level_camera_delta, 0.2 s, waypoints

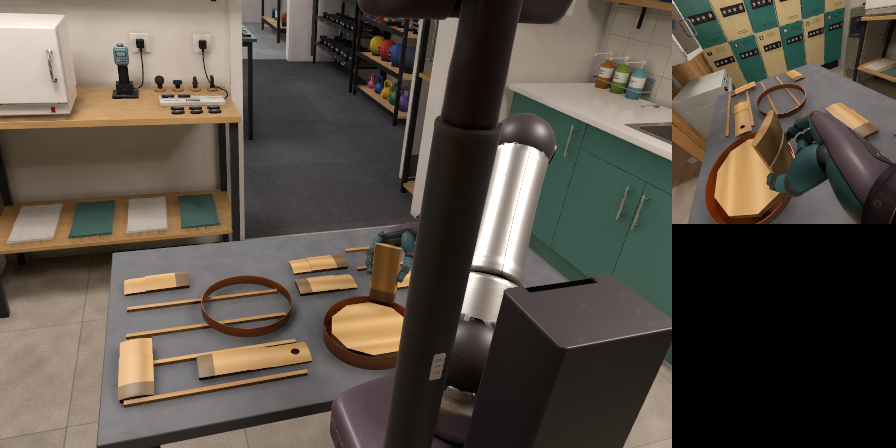R 149 623 968, -25 66 -71, -94 -1 33, 35, tips 15 13 125, 15 79 125, 6 45 62, -10 43 56, -22 42 51. Base. Camera 729, 3 47 88, 100 -7 0

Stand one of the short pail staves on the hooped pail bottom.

R500508500500500500485t500513499i500488499m500500500r500500500l501500500 B500500500
